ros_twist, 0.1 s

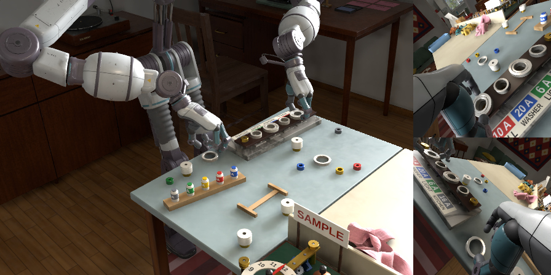R 464 -260 818, 1 0 -100, 94 34 1, 35, tips 23 20 140, 23 96 141, 9 54 93. L 551 94 828, 0 -1 -100, -94 34 -1, 30, tips 23 -23 136, 24 -92 137, 9 -56 79. Base. Camera 1504 -1176 1673, -65 57 -51, 68 73 -6

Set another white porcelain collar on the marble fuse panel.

right_twist: {linear: {x: 0.000, y: 0.001, z: -0.070}, angular: {x: 0.00, y: 0.00, z: 0.00}}
right_gripper: {position: 0.035}
right_thumb: {thumb_x: 0.000, thumb_y: 0.000, thumb_z: 0.000}
right_index: {index_x: 0.000, index_y: 0.000, index_z: 0.000}
right_middle: {middle_x: 0.000, middle_y: 0.000, middle_z: 0.000}
left_twist: {linear: {x: 0.000, y: 0.000, z: 0.000}, angular: {x: 0.00, y: 0.00, z: 0.00}}
left_gripper: {position: 0.015}
left_thumb: {thumb_x: 0.000, thumb_y: 0.000, thumb_z: 0.000}
left_index: {index_x: 0.000, index_y: 0.000, index_z: 0.000}
left_middle: {middle_x: 0.000, middle_y: 0.000, middle_z: 0.000}
cmd_vel: {linear: {x: 0.000, y: 0.000}, angular: {z: 0.00}}
